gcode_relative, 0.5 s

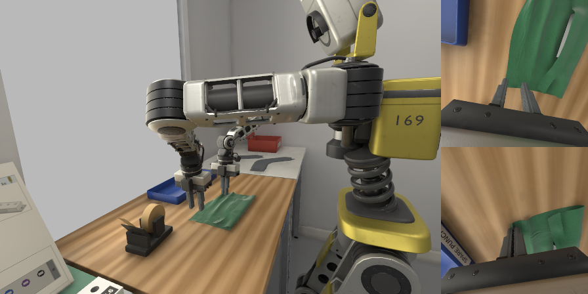R 455 -122 14, 0 12 -99, -100 -2 0, 2. L 455 90 48, 0 -12 -99, -100 -1 0, 28. Base. Camera 65 653 386, 45 -87 -20, -89 -46 -3

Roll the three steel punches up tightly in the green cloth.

T1 G91 G1 X0.0 Y0.0 Z0.0 A0.0 B0.0 C0.0 S5.0
T2 G91 G1 X-3.1 Y0.1 Z-36.8 A0.0 B0.0 C0.0 S23.0
